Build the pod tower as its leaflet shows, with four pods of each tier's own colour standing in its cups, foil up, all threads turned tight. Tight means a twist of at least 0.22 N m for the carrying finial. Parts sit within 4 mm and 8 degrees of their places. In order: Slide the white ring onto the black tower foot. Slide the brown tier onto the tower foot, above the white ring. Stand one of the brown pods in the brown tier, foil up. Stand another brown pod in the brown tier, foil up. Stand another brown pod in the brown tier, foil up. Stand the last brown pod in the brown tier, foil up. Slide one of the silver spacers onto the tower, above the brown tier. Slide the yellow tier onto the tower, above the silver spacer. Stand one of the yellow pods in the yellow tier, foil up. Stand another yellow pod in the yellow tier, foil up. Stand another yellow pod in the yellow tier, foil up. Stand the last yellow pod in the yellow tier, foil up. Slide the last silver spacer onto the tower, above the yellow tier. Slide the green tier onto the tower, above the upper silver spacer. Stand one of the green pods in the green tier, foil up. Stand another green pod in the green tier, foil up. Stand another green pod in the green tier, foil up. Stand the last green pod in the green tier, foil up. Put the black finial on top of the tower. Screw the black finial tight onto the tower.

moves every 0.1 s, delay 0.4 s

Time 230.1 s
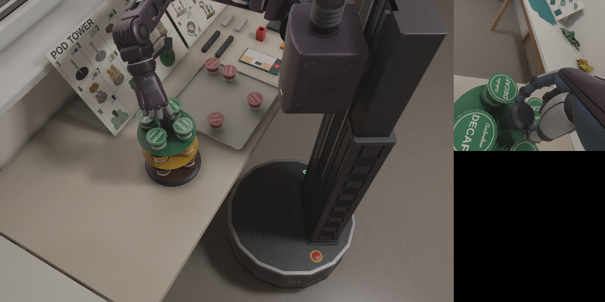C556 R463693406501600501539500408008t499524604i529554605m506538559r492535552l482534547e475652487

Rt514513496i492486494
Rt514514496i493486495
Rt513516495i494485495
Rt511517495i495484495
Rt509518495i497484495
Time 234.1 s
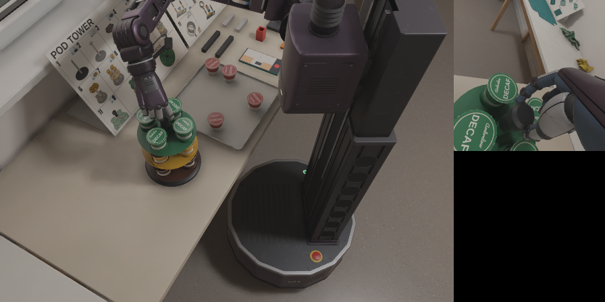C556 R463693406501600501539500408008t499525605i527554605m506538559r492535552l482534547e475652487

Ri493485494
Rt512516495i494485495
Rt511517495
hold
Rt504498499i498503500
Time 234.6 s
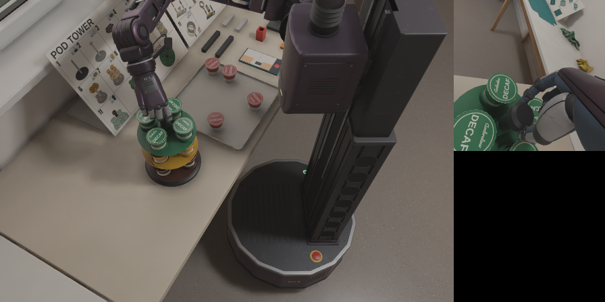C556 R463693406501600501539500408014t505520605i521557605m506538559r492535552l482534547e475652487

Rt502496499i499505500
Rt499496500i500505500
Rt493498500i506503500
R501500499t486502500i513498500
Rt483506500i516494500
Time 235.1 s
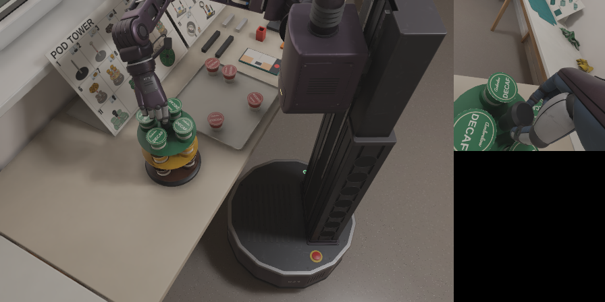C556 R463693406501600501539500408018t513517605i513558605m506538559r492535552l482534547e475652487

Rt488508500i512492500
Rt498511500i503490499
Rt508515499i495486497
Rt512517498i491484495
Rt513510499i491486496
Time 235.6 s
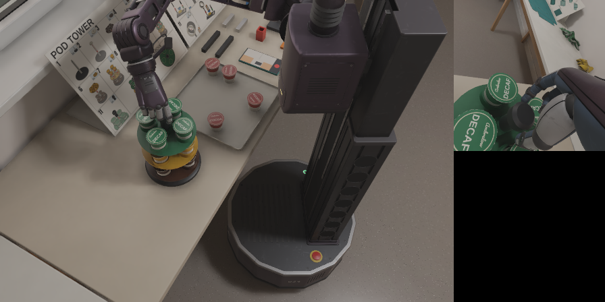C556 R463693406501600501539500408021t502516605i524561605m506538559r492535552l482534547e475652487

Rt513510499
Rt513510498i491487495
Rt513512497
Rt513513496i492486494
Rt513515495i493486494
